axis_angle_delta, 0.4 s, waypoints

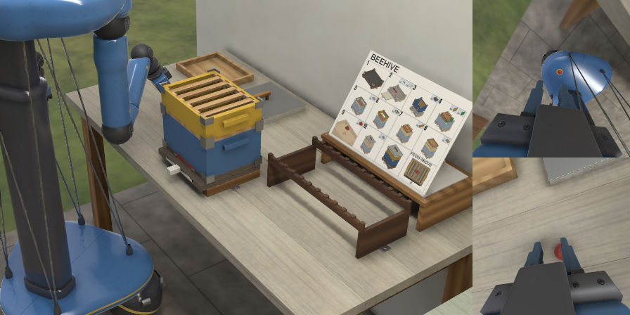R 433 -199 72, 40 -23 -89, -59 -81 -5, 36. L 215 228 -2, 1 1 -100, 0 -100 -1, 32. Base. Camera -1650 -1455 1381, 76 36 -54, 43 -90 1

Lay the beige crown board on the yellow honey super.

right position: 8.4 1.4 0.2; rotation: 0.47 0.15 -0.87 28.4
left position: 0.0 0.0 0.0
base: 0.0 0.0 0.0
